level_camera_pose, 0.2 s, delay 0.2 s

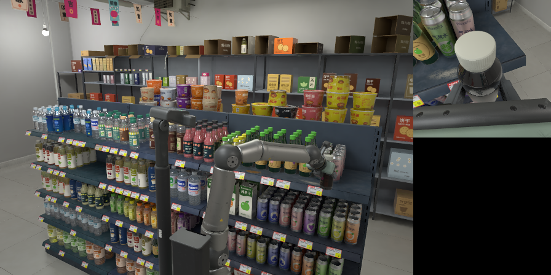R 550 490 1267, 59 59 56, 69 0 -73, 53. Base. Camera 896, 0 25 97, 100 0 0
R637623567559559556569500427053 B500500500

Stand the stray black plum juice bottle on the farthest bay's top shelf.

R657624571559558555568500427049
